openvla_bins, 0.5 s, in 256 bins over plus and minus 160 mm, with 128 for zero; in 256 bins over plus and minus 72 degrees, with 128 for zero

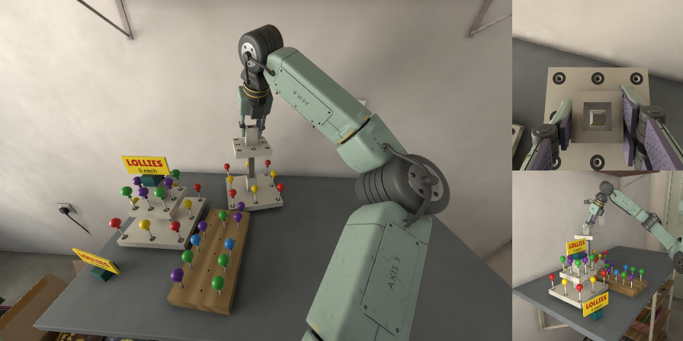R -17 -130 560, -11 46 88, 98 -11 18, 37. Base. Camera 471, 0 -84 -54

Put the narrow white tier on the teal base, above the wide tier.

128 146 138 129 128 128 58 128 128 128
